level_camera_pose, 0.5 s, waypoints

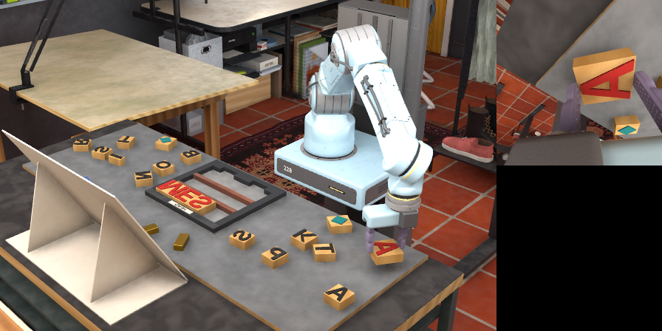R 301 784 1186, 0 100 -1, -98 0 -20, 57. Base. Camera 855, -1 45 89, 100 1 0
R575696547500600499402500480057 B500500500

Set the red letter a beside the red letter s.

R548692558499600500412500547047
